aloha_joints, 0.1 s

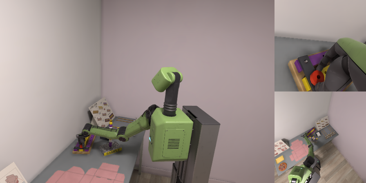R joints 32 31 58 -67 47, 590 -516 69, 1 0 -100, 53 -85 0, 11, tips 7 28 124, 18 63 125, 7 44 71, -10 41 64. Torso joints 738. Base. Camera 320 745 895, -13 -96 -26, -99 12 6
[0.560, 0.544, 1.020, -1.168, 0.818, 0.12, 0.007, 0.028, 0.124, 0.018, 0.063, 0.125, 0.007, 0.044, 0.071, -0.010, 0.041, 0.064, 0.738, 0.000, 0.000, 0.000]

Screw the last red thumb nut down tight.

[0.557, 0.546, 1.028, -1.177, 0.823, 0.00, 0.015, 0.034, 0.122, 0.017, 0.058, 0.123, 0.007, 0.044, 0.071, -0.010, 0.041, 0.064, 0.738, 0.000, 0.000, -0.001]
